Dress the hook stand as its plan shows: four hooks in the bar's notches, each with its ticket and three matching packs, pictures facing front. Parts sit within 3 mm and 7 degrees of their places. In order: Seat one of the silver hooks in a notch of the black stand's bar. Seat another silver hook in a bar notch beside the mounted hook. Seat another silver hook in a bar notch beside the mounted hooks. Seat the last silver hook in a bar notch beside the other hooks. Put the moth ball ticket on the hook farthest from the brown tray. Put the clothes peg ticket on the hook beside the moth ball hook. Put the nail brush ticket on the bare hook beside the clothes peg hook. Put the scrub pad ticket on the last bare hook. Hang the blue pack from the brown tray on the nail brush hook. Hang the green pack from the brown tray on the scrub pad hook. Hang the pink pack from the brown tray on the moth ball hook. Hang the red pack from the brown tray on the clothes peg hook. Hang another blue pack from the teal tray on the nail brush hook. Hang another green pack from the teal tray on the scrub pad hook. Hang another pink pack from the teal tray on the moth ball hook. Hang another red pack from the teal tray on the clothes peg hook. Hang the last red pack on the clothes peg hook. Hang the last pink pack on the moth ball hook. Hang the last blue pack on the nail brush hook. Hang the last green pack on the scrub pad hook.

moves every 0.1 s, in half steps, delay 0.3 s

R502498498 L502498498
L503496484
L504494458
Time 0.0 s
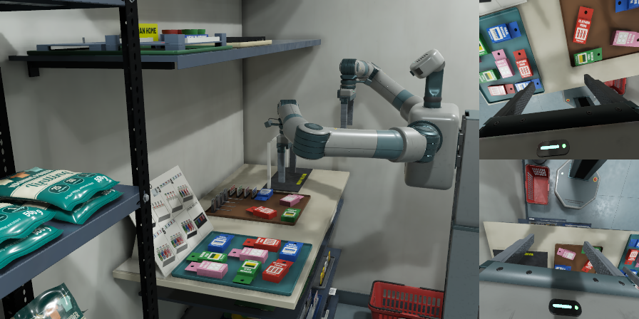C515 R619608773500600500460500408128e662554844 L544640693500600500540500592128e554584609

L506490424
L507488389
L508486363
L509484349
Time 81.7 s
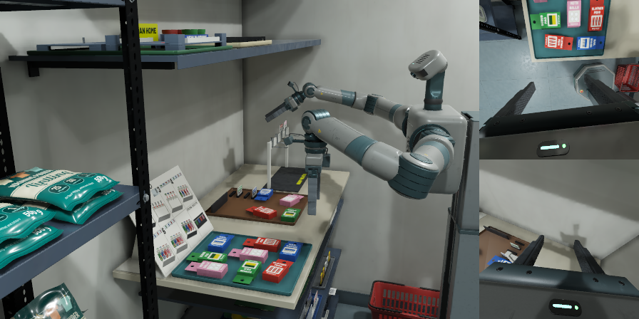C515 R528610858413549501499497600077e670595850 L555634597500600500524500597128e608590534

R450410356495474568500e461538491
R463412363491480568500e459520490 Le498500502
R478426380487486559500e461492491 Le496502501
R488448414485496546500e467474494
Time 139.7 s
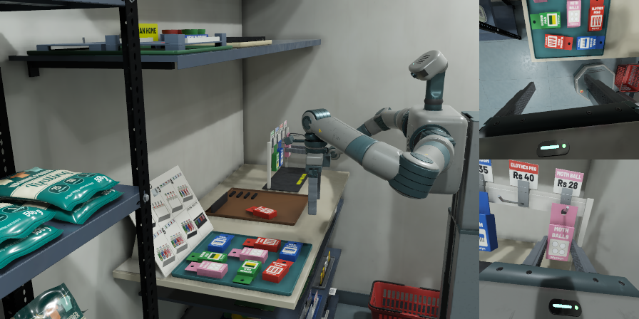C515 R564663904405498531531500595057e687613850 L556634597500600500524500597128e608590534

hold
R500496500498500498515
R500498498500500500500
hold
hold
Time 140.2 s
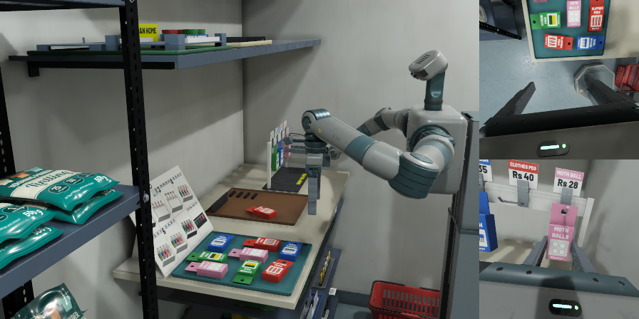C515 R564663904405499531531500595057e687612850 L556634597500600500524500597128e608590534

hold
hold
R526496491
R552496483
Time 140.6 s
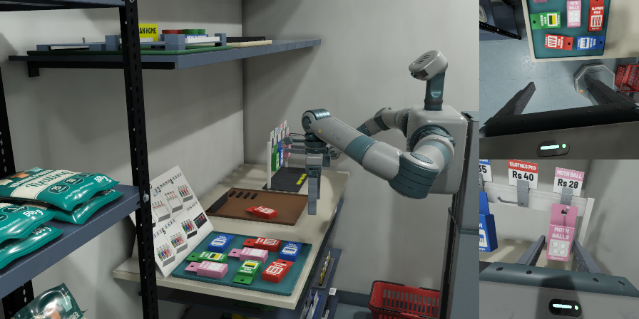C515 R564663904405499531531500595072e687612850 L556634597500600500524500597128e608590534

R578496474
R588498468
R587498462
R578500452
R550500422
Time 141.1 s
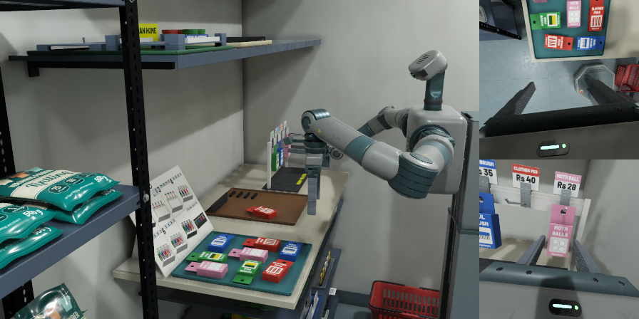C515 R570664903405499532532500595072e693610850 L555634597500600500524500597128e608590534

R515504389
R480504360496498501500
R460506346493498503500
R447508341491498504500
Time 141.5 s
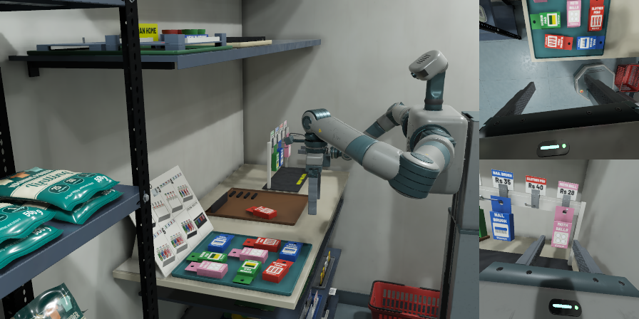C515 R582664895405499532532500595072e703606850 L556634597500600500524500597128e608590534

R441508340489498504500
R439508340487498504500e432532503
R437508339487498504500e420538501
R435506339487498506500
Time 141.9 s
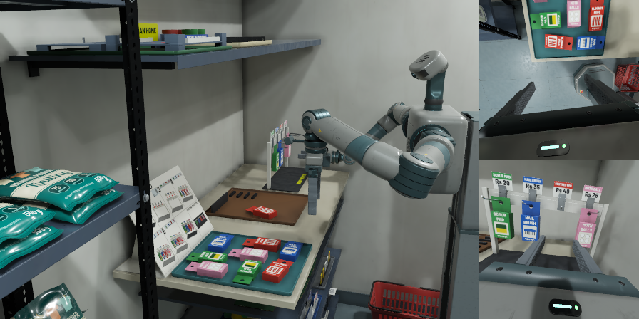C515 R578665872405499532531503595072e703606850 L556634597500600500524500597128e608590534

R435508341487500504500
R434512343484500497500
R434514345482500488500
R437518351475502471500e391526483
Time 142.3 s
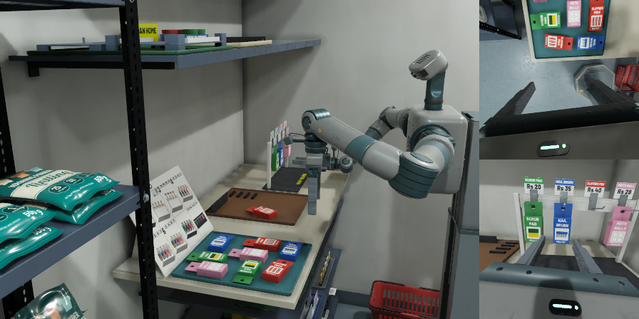C515 R566667843405499531531512594072e688615850 L556634597500600500524500597128e608590534

R440522358472502454500
R445524363469502441500
R450526366468500435500
R453528365466502432500
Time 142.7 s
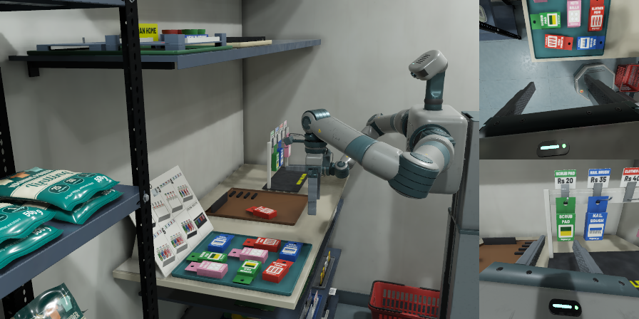C515 R555669819406510532533520592072e671621847 L556634597500600500524500597128e608590534

R455528363466504430500e342456452
R455528361465506428500
R458524358465508426500
R458522356466508424500
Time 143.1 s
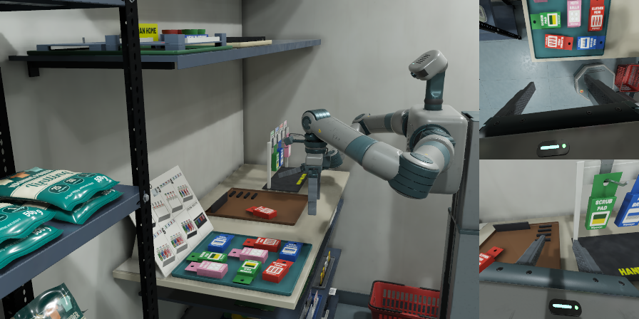C515 R546674798416547528542523588072e649617842 L556634596500600500524500597128e608590534

R461520352468510425500
R461516352468510423500
R461514350468512423500
R461512352471510427500
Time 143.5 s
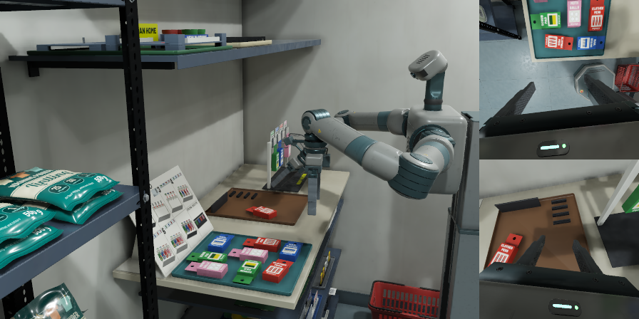C515 R538678776443580519554519582072e622609828 L555634596500600500524500597128e608590534

R459508352474508436500
R462506367481504452500
R468504390487504471500e428506374
R475502426494502487500
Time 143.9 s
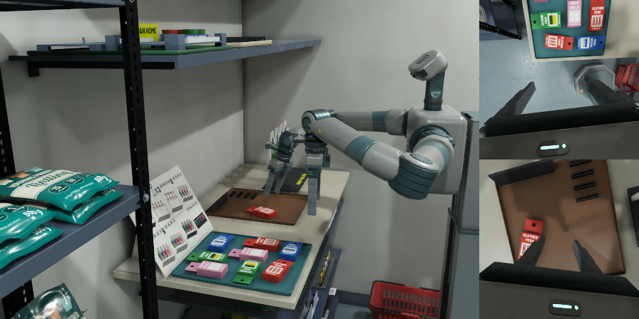C515 R532681755477597509564508576072e605607811 L555634596500600500524500597128e608590534

R487500461
hold
hold
hold
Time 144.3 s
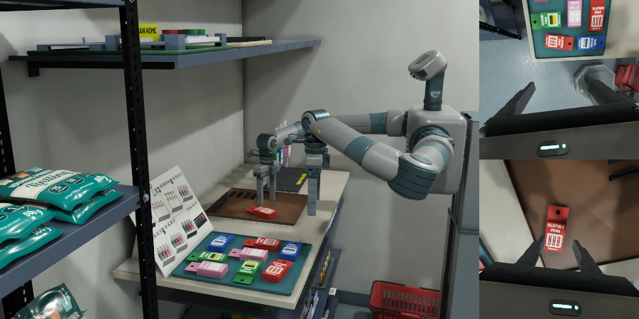C515 R525682736500600501567500575072e591608790 L555634596500600500524500597128e608590534

hold
hold
hold
R504498503
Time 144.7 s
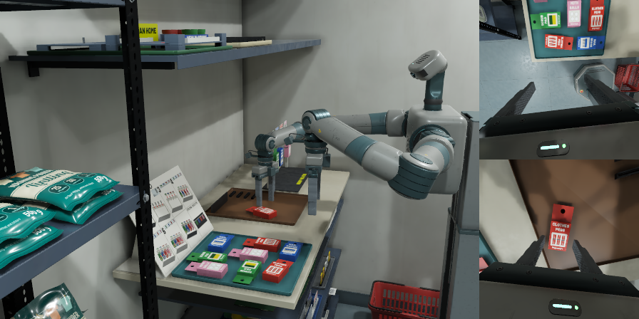C515 R525682734500600500567500575072e590608788 L555634596500600500524500597128e608590534

R503498505
hold
hold
hold
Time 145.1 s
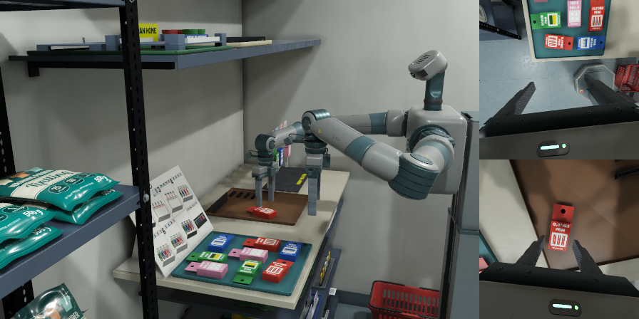C515 R525682734500600500567500575072e590608788 L555634596500600500524500597128e608590534

R502520502
R500540502
R500554502
R500554502
R502548500
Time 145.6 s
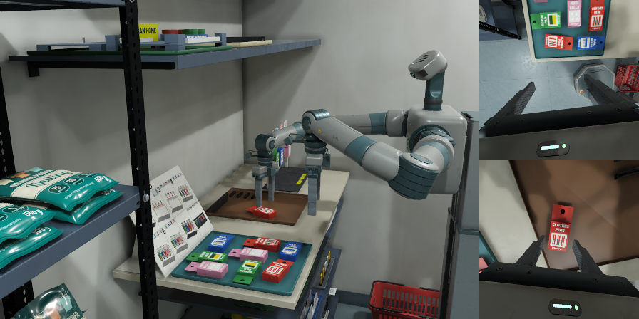C515 R525683734500600500567500575072e591608788 L555634596500600500524500597128e608590534

R502540500
R504526501
hold
hold
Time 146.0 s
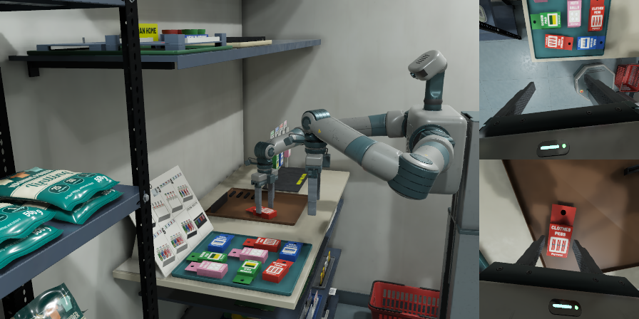C515 R524692734500600500567500574072e591614787 L555634596500600500524500597128e608590534

R502500502500500500497
hold
R502498500498500500497
hold
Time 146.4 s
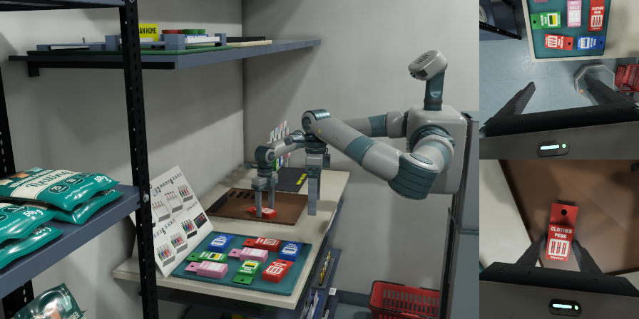C515 R524695734500600500567500575072e591616786 L555634596500600500524500597128e608590534

R504498501500500502497
hold
R504498501500500500497
hold
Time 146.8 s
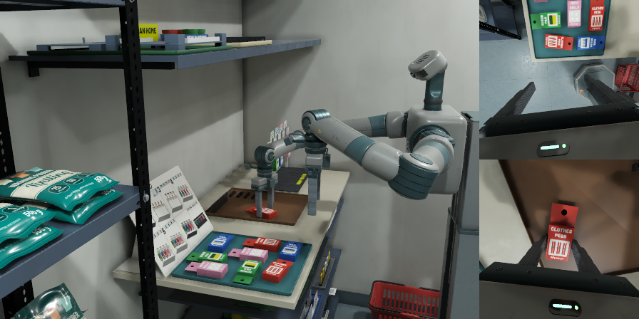C515 R524695734500600500567500575066e591616786 L555634596500600500524500597128e608590534

R502498500500500500497
hold
R502498502500500500497
hold
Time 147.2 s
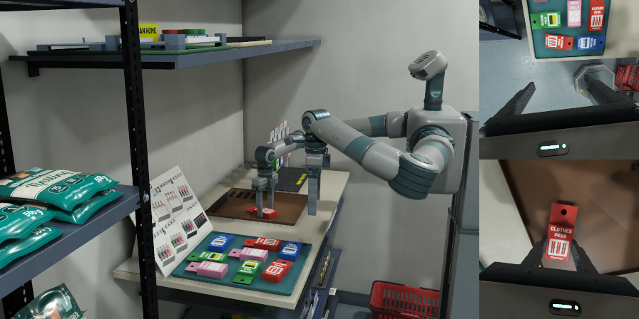C515 R524695734500600500567500575058e591616786 L555634596500600500524500597128e608590534

hold
hold
R502474500
R506448503
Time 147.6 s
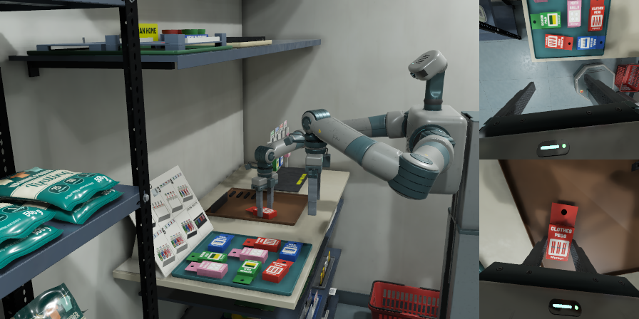C515 R524695734500600500567500575057e591616786 L555634596500600500524500597128e608590534

R517422518500500502500e505456527
R536414537e522448557
R560422569502498509500
R579438597507496518500
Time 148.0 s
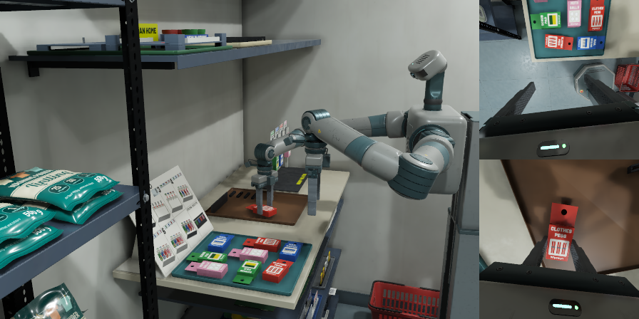C515 R525689734500600500567500575057e591613788 L555634596500600500524500597128e608590534

R594454616511492529500
R600468625515488539500
R600476627518486546500
R600480629521486549500
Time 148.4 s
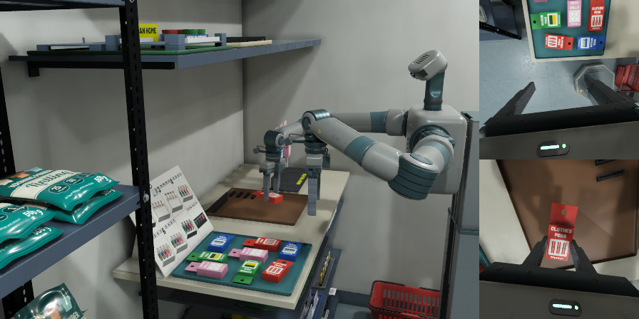C515 R535678747491600503565503576057e601605806 L555634596500600500524500597128e608590534

R593482632523486551500
R588482637523486551500
R581482642525486552500
R574482646525488550500
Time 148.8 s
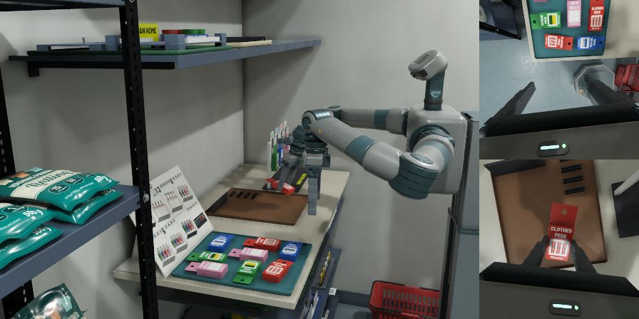C515 R548675765468594511558511581057e617604824 L556634596500600500524500597128e608590533

R565480651527488550500
R558478654527490550500
R552476656529490550500
R547474660529492550500
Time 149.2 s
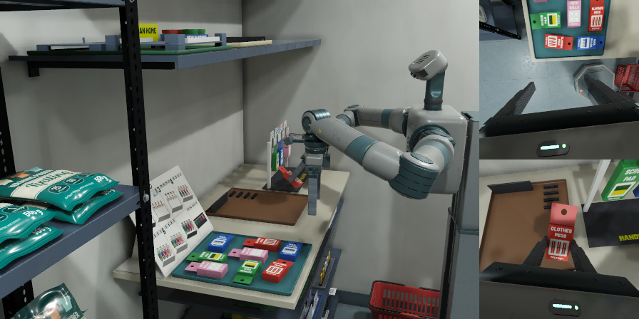C515 R561673788441579519548515586057e645606842 L556634596500600500524500597128e608590534

R540474662531492551500
R538474662533494551500
R535474659533494551500
R533474657533494549500
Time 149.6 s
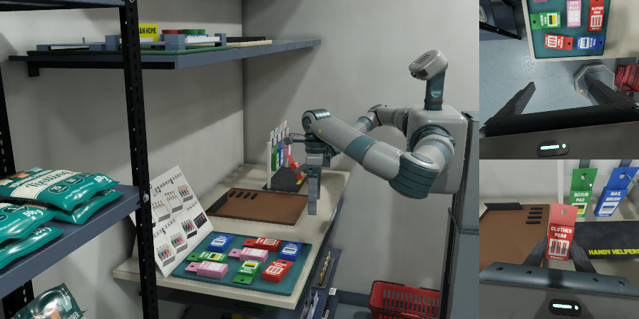C515 R569669817419552527539513591057e686607851 L556634597500600500524500597128e608590534

R531474657532494547500
R529476656530496544500
R526478652525496537500
R522480641519498530500
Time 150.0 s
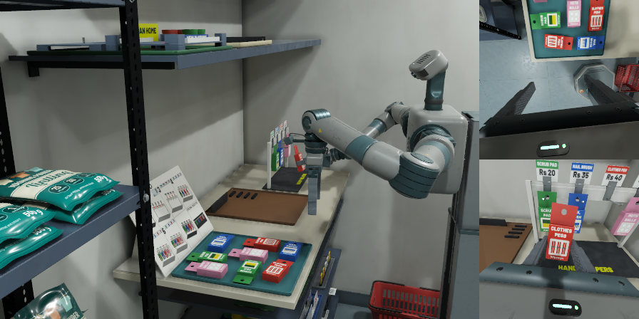C515 R574665840409526531534507594057e700605850 L556634597500600500524500597128e608590534

R518484619513498519500
R515488594
R509490559
R507494530
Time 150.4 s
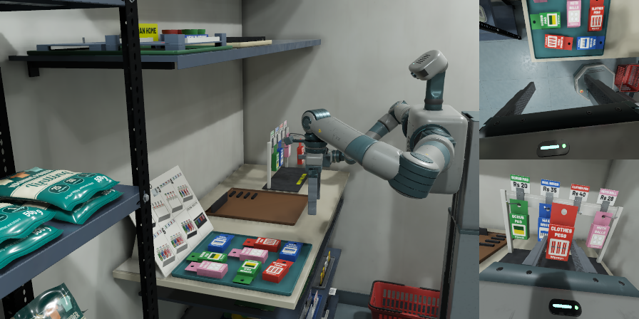C515 R577663864405503531531501595057e705604850 L556634597500600500524500597128e608590534

hold
hold
hold
hold
